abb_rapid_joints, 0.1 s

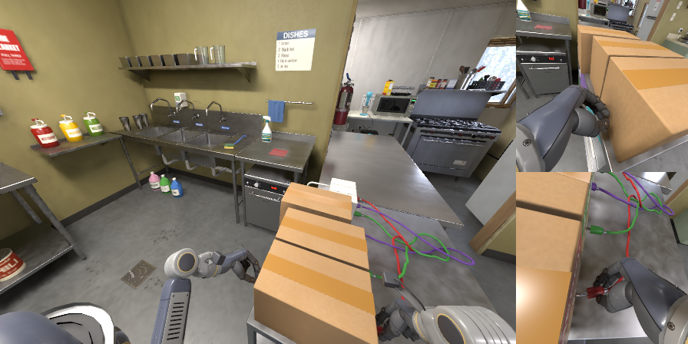R joints 66 27 -68 119 27 -104 49, 405 -208 66, -18 35 -92, 86 -39 -32, 9, tips 9 33 124, 26 55 126, 3 60 126, -10 43 56, -22 42 50. L joints 43 1 -21 115 51 -89 1, 411 139 83, -5 -71 -71, -100 7 0, 3, tips 15 -38 124, 23 -56 126, 6 -56 126, -10 -40 66, -21 -39 60. Torso joints 640. Base. Camera 120 30 638, 82 29 -49, 33 -94 0
T_ROB_R: MoveAbsJ [65.6,27.3,-67.8,119.1,26.7,-103.8,48.6], vmax, fine, tool0;
T_ROB_R: g_MoveTo 8.9;
T_ROB_R: Set_thumb [8.7,33.3,123.9];
T_ROB_R: Set_index [26.2,54.8,126.0];
T_ROB_R: Set_middle [3.0,59.6,125.8];
T_ROB_R: Set_ring [-10.2,43.2,55.8];
T_ROB_R: Set_little [-22.0,42.0,50.5];
T_ROB_L: MoveAbsJ [43.5,0.7,-20.9,115.3,51.2,-89.2,1.3], vmax, fine, tool0;
T_ROB_L: g_MoveTo 2.9;
T_ROB_L: Set_thumb [15.0,-38.0,124.5];
T_ROB_L: Set_index [23.4,-55.7,125.6];
T_ROB_L: Set_middle [6.4,-56.0,125.6];
T_ROB_L: Set_ring [-9.8,-40.0,66.2];
T_ROB_L: Set_little [-21.3,-39.4,59.6];
Set_torso [640.4];
Set_base [0.0,0.0,0.0];

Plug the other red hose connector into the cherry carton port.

T_ROB_R: MoveAbsJ [66.6,26.3,-68.5,120.7,26.3,-104.9,48.5], vmax, fine, tool0;
T_ROB_R: g_MoveTo 0.5;
T_ROB_R: Set_thumb [18.5,67.0,108.5];
T_ROB_R: Set_index [19.8,37.0,117.5];
T_ROB_R: Set_middle [4.7,41.6,116.4];
T_ROB_R: Set_ring [-10.4,43.4,55.7];
T_ROB_R: Set_little [-21.3,41.1,51.1];
T_ROB_L: MoveAbsJ [43.1,0.4,-21.2,115.5,50.8,-88.7,1.7], vmax, fine, tool0;
T_ROB_L: g_MoveTo 3.3;
T_ROB_L: Set_thumb [15.0,-37.7,124.6];
T_ROB_L: Set_index [23.3,-55.8,125.6];
T_ROB_L: Set_middle [6.4,-56.2,125.7];
T_ROB_L: Set_ring [-9.9,-39.8,66.3];
T_ROB_L: Set_little [-21.3,-39.4,60.0];
Set_base [0.0,0.1,0.0];
